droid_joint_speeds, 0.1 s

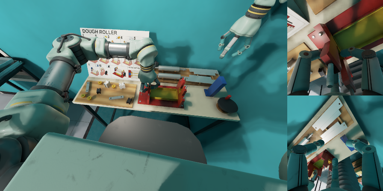R joints 117 30 -122 53 -97 110 -42, 621 -319 229, 1 1 -100, -92 -40 -1, 65, tips 0 -41 147, 35 21 147, -35 21 147. L joints 89 24 -91 108 -124 102 -34, 455 50 61, 2 -7 -100, 7 -99 7, 21, tips 0 23 133, 12 -8 132, -15 -9 132. Torso joints 306. Base. Camera 97 11 509, 56 10 -83, 18 -98 0

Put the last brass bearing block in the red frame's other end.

[-0.12, -0.11, 0.11, 0.08, 0.02, -0.13, 0.45, 0.54, 0.000, 0.000, 0.000, 0.000, 0.000, 0.000, 0.000, 0.000, 0.000, -0.01, 0.00, 0.00, 0.00, -0.01, -0.01, 0.00, 0.96, 0.000, 0.043, 0.027, 0.009, -0.022, 0.011, -0.021, -0.026, 0.022, 0.000, 0.000, 0.000, 0.00]
